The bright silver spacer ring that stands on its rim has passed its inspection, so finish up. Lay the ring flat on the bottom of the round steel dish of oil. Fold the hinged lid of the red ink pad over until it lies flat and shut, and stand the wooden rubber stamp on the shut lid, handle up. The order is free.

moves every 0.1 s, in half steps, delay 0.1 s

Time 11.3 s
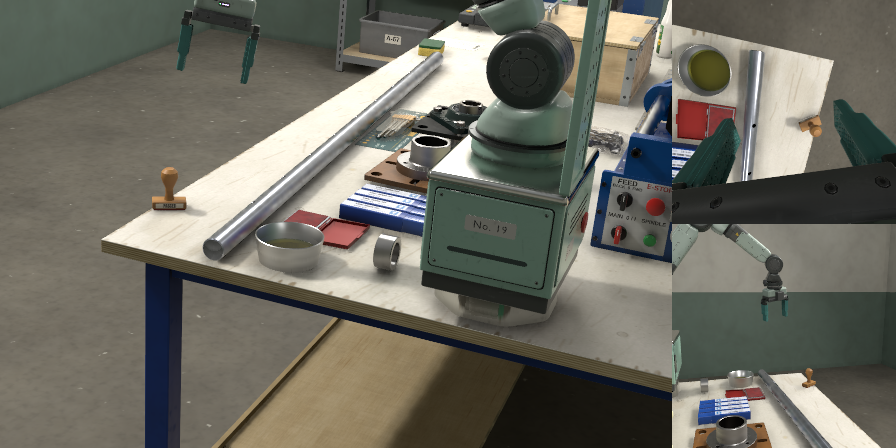C523 R456623693486598485401486502094e530525675

hold
R510508497499494498500
R527522491495486494500
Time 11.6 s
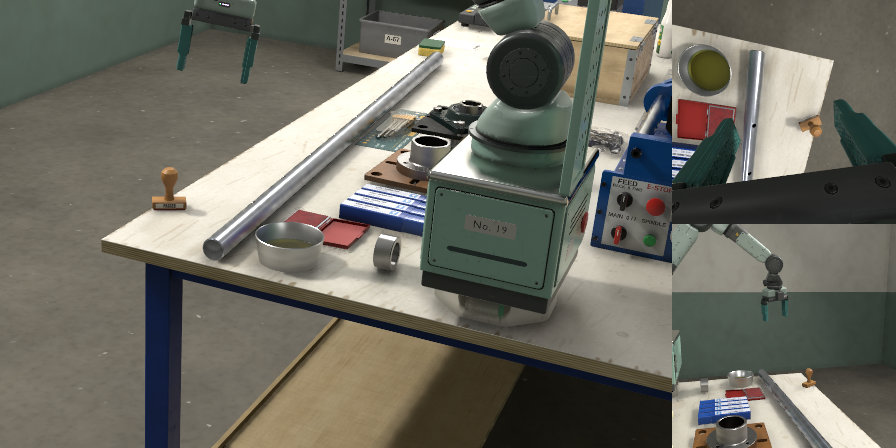C523 R457624693486598485401486500094e530525676

R543536488491478491500
R555546484488472488500
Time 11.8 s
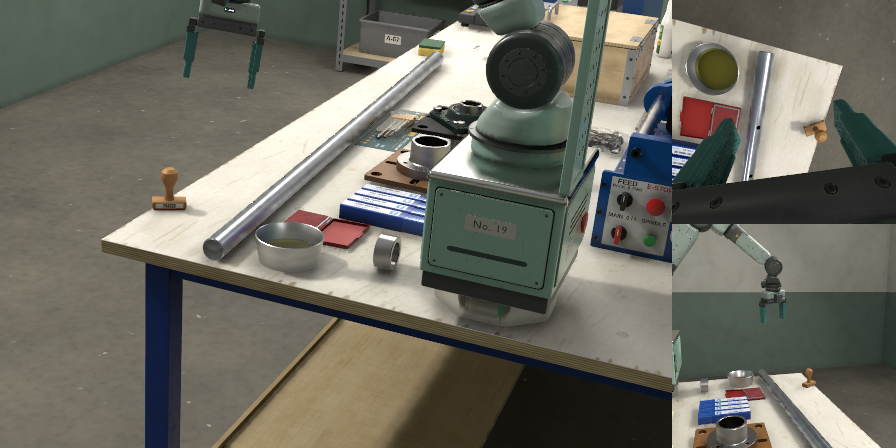C523 R461628691491598481401490492094e530526677

R558548483487468486500
R558548483489468487500
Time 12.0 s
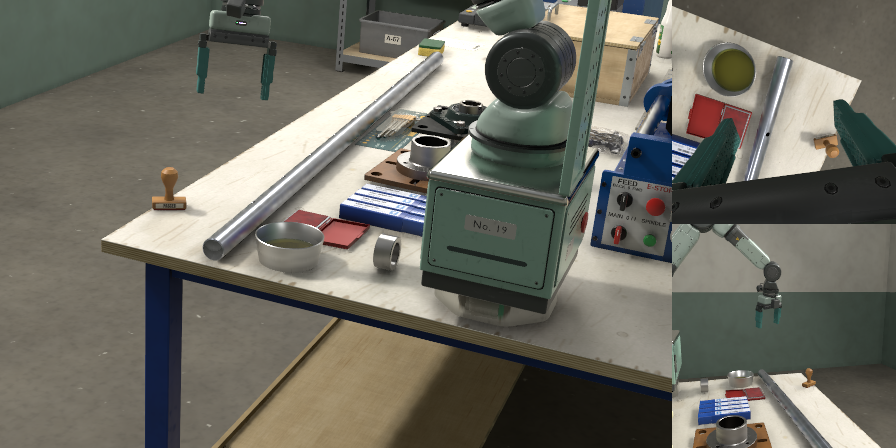C523 R468633689498597475402494481094e529527680

R563550483489468487500
R561550483487468486500
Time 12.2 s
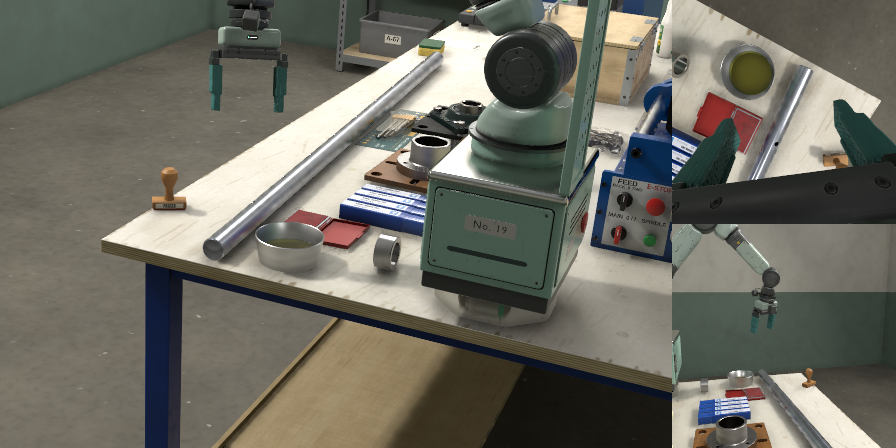C523 R474639688506596472405497469094e528528682

R561550483487468486500
R562550485488468486500
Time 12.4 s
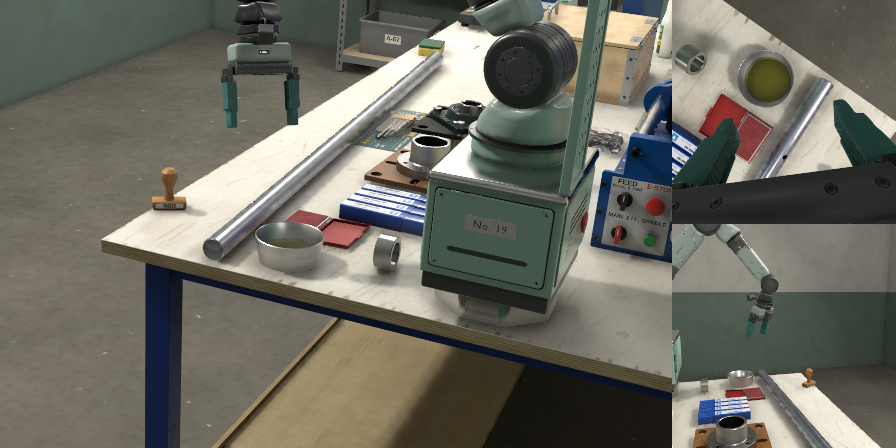C523 R481644686515594468409500458094e526531685

R559548484488468486500
R559548484487468486500
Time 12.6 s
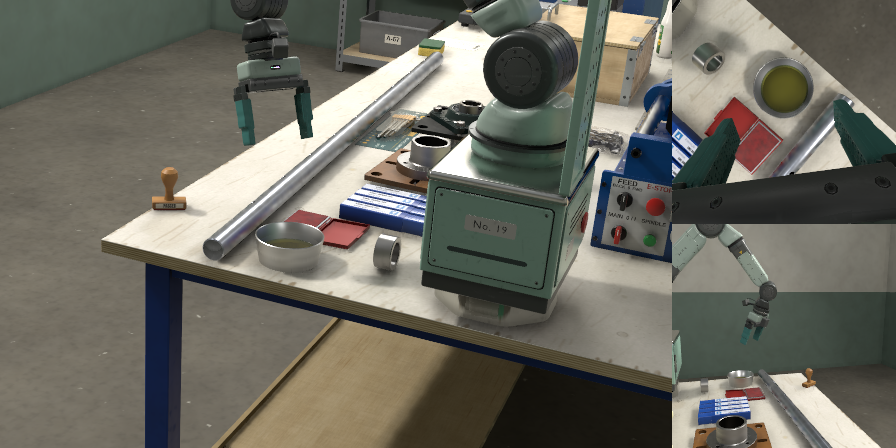C523 R488650684524591467416503447094e523534687

R560548486488468488500
R561546488489468487500
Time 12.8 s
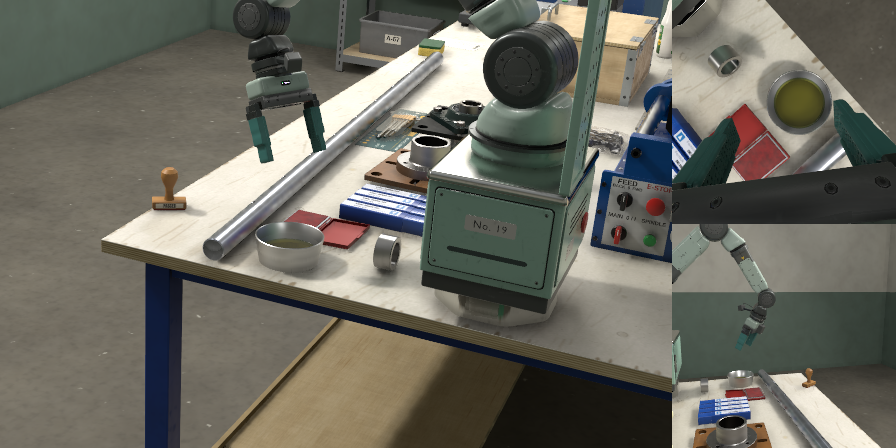C523 R495655682532588465423503436094e521537689

R562548485488468486500
R560548486488468486500
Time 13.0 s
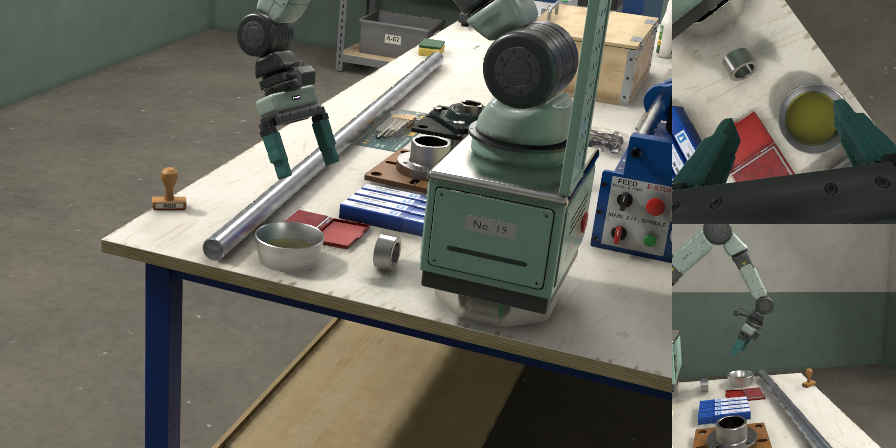C523 R501660681541585466431504427094e518541690

R560548486489468487500
R561548488488468488500
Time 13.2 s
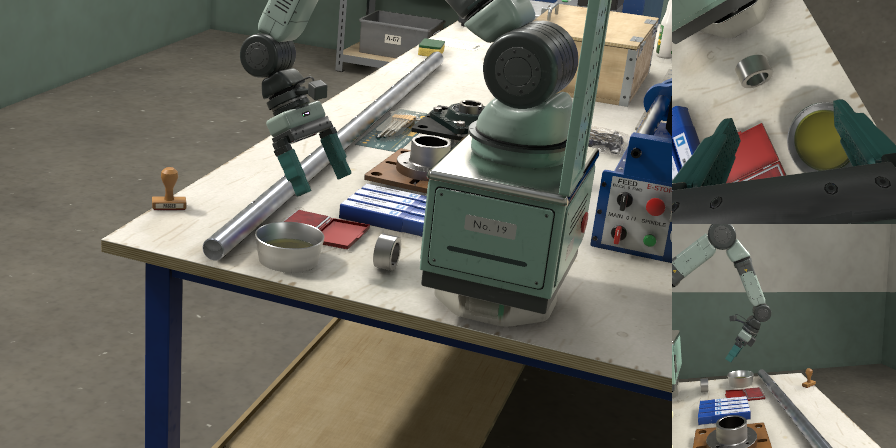C523 R508666679549581468441504419094e514545691

R559546489488470488500
R555544489489472487500
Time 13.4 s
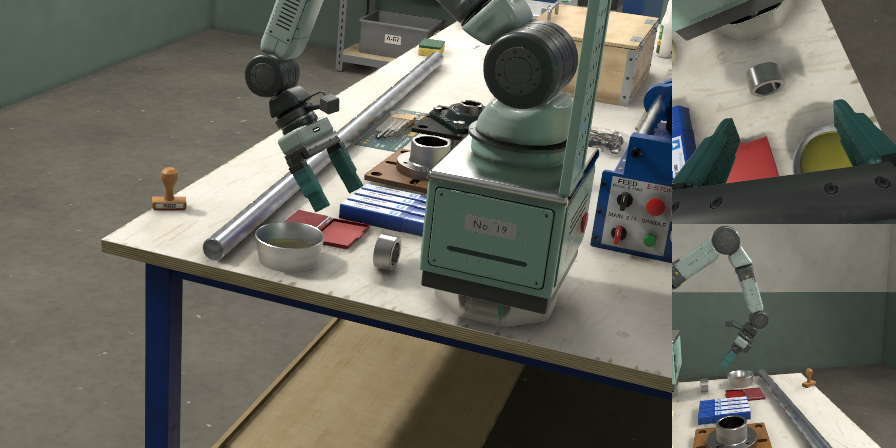C523 R515671678556577470451502413094e511549692

R545536491492476488500
R532526493494482492500
